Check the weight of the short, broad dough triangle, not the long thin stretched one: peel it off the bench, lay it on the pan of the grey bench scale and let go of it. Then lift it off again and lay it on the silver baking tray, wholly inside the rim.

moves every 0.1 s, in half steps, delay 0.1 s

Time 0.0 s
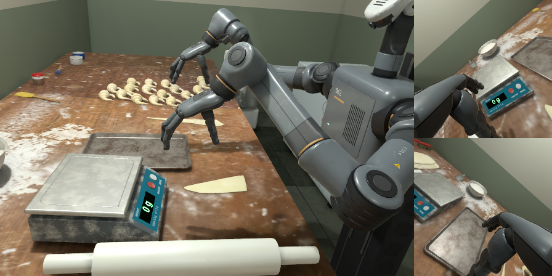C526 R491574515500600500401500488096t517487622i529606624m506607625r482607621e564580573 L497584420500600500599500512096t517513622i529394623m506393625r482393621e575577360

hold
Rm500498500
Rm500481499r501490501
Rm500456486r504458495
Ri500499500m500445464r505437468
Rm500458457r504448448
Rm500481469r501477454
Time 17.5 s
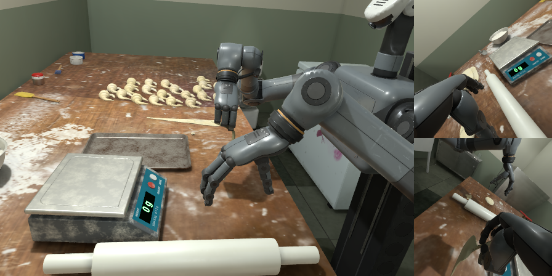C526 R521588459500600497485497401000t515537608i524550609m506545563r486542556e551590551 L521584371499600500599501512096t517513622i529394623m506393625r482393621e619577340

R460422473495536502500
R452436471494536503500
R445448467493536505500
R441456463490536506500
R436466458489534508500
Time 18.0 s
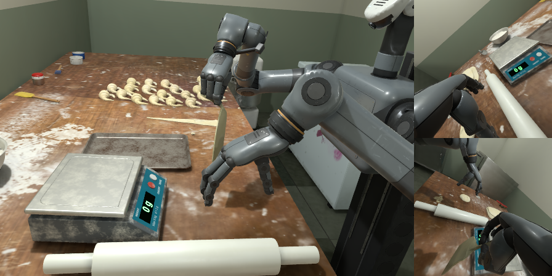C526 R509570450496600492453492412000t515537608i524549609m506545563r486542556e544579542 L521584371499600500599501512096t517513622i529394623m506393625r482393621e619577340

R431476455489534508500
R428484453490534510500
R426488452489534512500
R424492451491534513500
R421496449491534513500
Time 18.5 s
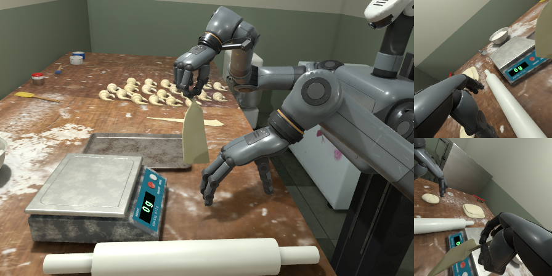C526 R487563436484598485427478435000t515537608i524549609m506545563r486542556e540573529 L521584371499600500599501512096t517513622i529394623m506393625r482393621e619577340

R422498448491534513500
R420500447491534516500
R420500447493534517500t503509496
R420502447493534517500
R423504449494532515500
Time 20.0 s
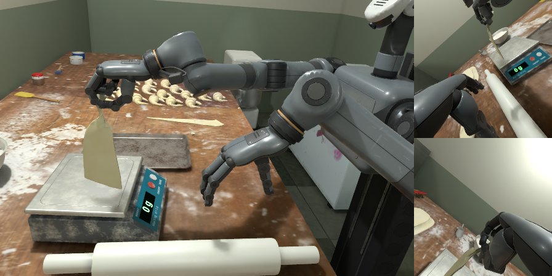C526 R447563409454588493413453486000t516541606i524547608m506545563r486542556e551557480 L521584371499600500599501512096t517513622i529394623m506393625r482393621e619577340

hold
hold
R500502500t503503499i500500499m500499502r500500501
Rt503502499m500499504r500499503
Rt503503499i500499498m500499504r500499504
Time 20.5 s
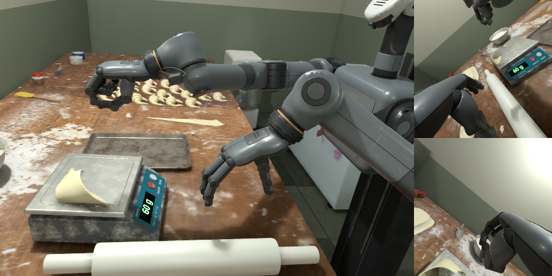C526 R447563409454588493413453486000t515541607i524548608m506545564r486542557e551557479 L521584371499600500599500512096t517513622i529394623m506393625r482393621e619577340

Rm500500499r500501500
Rt502501500i500499500m500500499r500501499
Rt502500500i500499500m500500501r500499500
Ri500500499r500499502
Ri500500499m500500502
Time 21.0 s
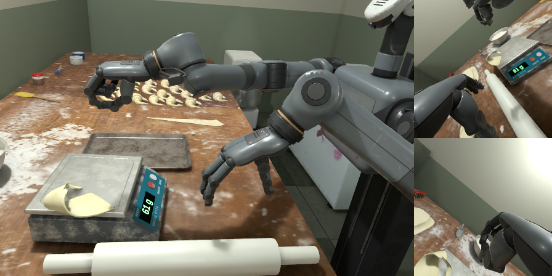C526 R447563409454588493413453486000t516540607i524549608m506544566r487542559e551557479 L521584371499600500599500512096t517513622i529394623m506393625r482393621e619577340

hold
Rm500500501r500500501
hold
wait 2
Lm500512501r501507501
Lm500543489r503532498
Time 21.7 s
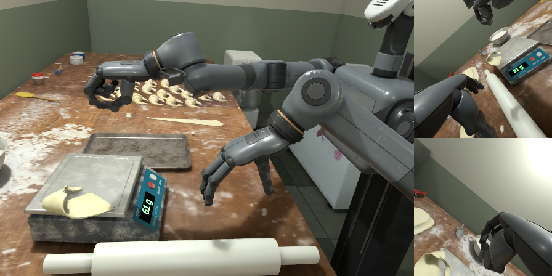C526 R447563409454588493413453486000t516540607i524550608m506544568r487542561e551557479 L521584371499600500599501512096t517513622i529394623m506396625r482395621e619577340

Rt501500500 Li500501500m500558465r505561475
Lm500544456r504556450
Lm500520466r502532453
Ri500500499
Rt501500499i500500499 Lm500502493r500502492
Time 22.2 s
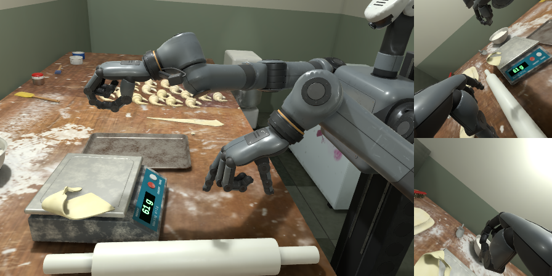C526 R447563409454588493413453486000t516540607i524550608m506544568r487542561e551557479 L521584371499600500599501512071t517513622i529395624m506455580r487461572e619577340

Ri500501500 Lm500501495r500499495
R502502513499500497500t501498500i500502501m500500501r500500501 L492500502t500495501i499510501
R505502541502500492500t500490502i501511502m500500503r500499503 L473498508499498502500t500490502i499515501
R504504571502500488500t501482502i502521502m500500505r500499505 L448498515500498504500t500490501i499515497
R504506591502500483500t500480501i502524500m500500505r500499505 L428498522499498506500t500489500i499513490
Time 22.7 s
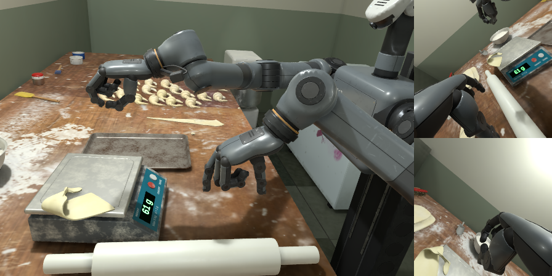C526 R448564417458591493411458486006t516531608i525561610m506544571r487541564e545560490 L515583372498600500599502513055t517504624i528410624m506456575r487460567e615576340

R507506600502500480500t501485501i502516500m500500504 L415498526498496508500t500489494i499513485
R511506600503500481500 L408498527500496509500t500487488i499511488
R512510598503500481500t500497499e483518580 L408500527499496511500t500488485i500503494
R510514597503500481500t500499499e491518575 L407500529499496511500t500489489i500503499
R509516599502500483500t500500499i500499500e494520570 L406502530499496511500t500499500i500503499r500500499
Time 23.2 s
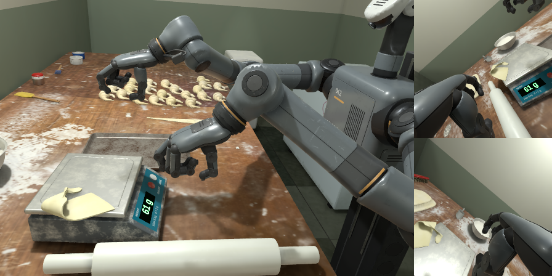C526 R450567443473596496405473485028t517516608i527577609m506544575r487540567e539567512 L491583379491600499598509516029t517485609i527424609m506456575r487460567e593577347

R509518599501500485500e500524571 L405504532499496511500t500501500i500502500r500500499
R510522597501500485500e503520570 L406508533498494512500t500500499r500501500
R511526595503500486500 L409512532498494512500t500497498i500502500m500500499r500500499
R511528595502500488500 L411514533498496512500t500500498i500501500m500500501r500500501
R510530594502500488500 L413516534497496514500t500500499m500500501
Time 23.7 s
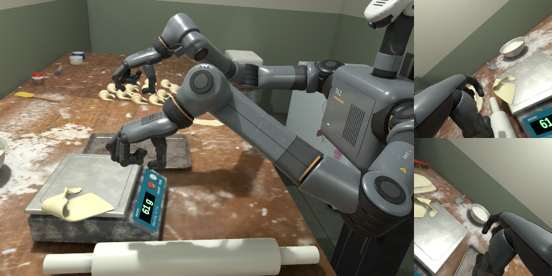C526 R454574472486599498402486485028t517516608i527576609m506544575r487540567e540574531 L463586389481598496596519520026t517484608i526427609m506456575r487460566e574578361

R510530594502500488500 L416520536497496514500t500498499i500499500r500500501
R511530593502500488500 L419522535497496514500
R511532593501500489500 L422524534498496512500m500500499
R509532592501500489500 L424526534498496512500
R509530587503500490500 L429532529498496512500
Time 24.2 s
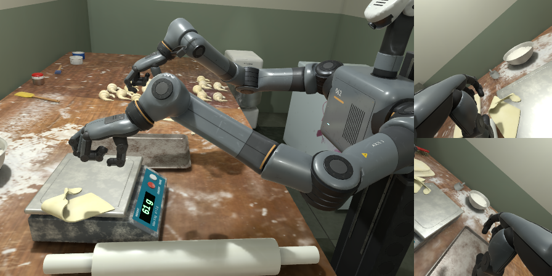C526 R456582495495600499401495484028t517516608i527576609m506544575r487540567e546580547 L443591397472596493593529523024t517482608i526426609m506456575r487460567e562578378

R508526577502500492500 L435540523499496511500
R506520556501500494500e515502531 L447546514500498509500
R503510524e507498516 L466548504
Re501498503 L483540498
R502498496 L494524494
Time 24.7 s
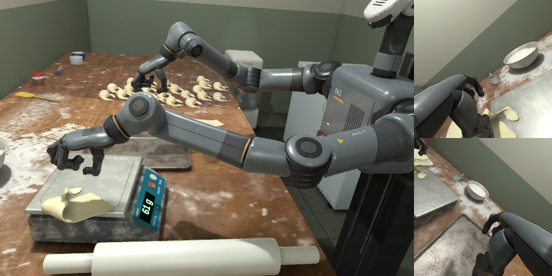C526 R457586507500600500401500484028t517516608i527576609m506544575r487540567e549581553 L430602400467594491591534524024t517482608i526426609m506456575r487460567e556579391

hold
hold
hold
hold
L500500500
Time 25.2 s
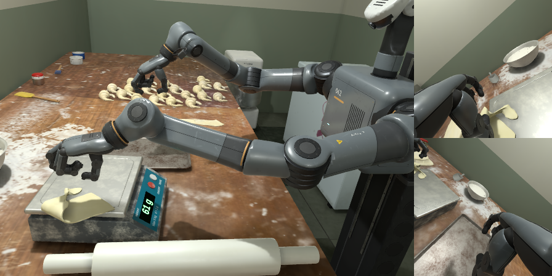C526 R457586507500600500401500484028t517516608i527576609m506544575r487540567e549581553 L430602400467594491591534524024t517482608i526426609m506456575r487460567e556579391

R500498500
L499500502
R502498501
hold
hold
